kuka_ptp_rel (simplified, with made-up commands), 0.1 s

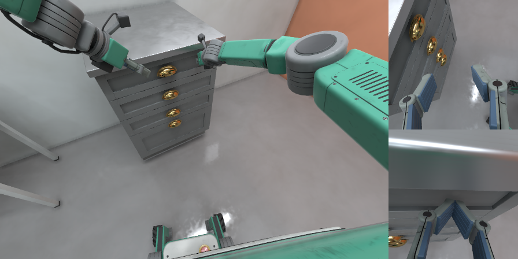R joints 86 9 63 41 60 24 60, 856 -172 45, 81 10 -57, 12 -99 0, 0. L joints 144 -1 17 106 63 -14 87, 579 80 192, 44 -45 -78, -72 -70 0, 50. Torso joints 229. Base. Camera 118 -13 464, 60 -10 -80, -17 -99 0

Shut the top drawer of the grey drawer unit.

R: PTP_REL {A1 0.03, A2 0.01, A3 -0.02, A4 0.18, A5 -0.27, A6 0.09, A7 0.32}
R: GRIP(0.5)
